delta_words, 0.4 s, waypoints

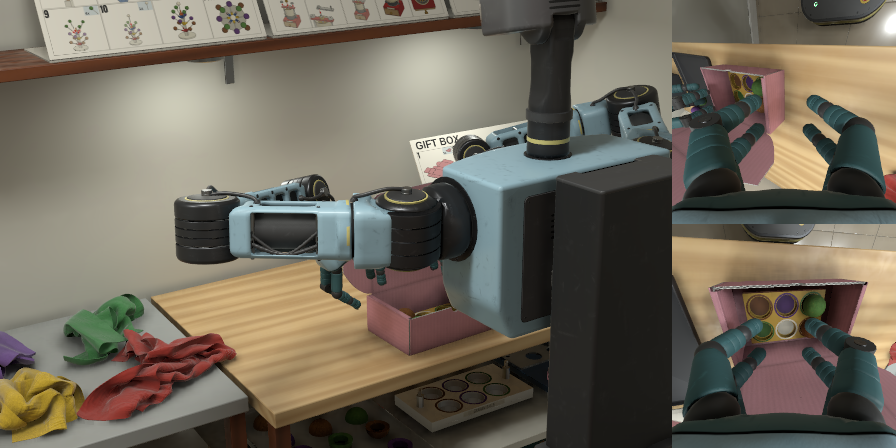R 203 693 1764, -17 98 -10, -83 -20 -52, 43, tips 19 -30 131, 19 30 131, -19 29 131, -19 -29 131. L 25 673 1620, 43 87 26, -75 50 -44, 46, tips 18 31 131, 19 -31 131, -19 -31 131, -19 30 131. Base. Camera 827, -1 32 95, 100 3 0

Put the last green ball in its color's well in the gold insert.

R right 135 down 11 away 108 tipaway 3 tipright 5 open 1t500500501i500500500m500500500r500500500 L right 1 tipaway 0 close 1t500500500i500500500m500499500r500500500 B500500500
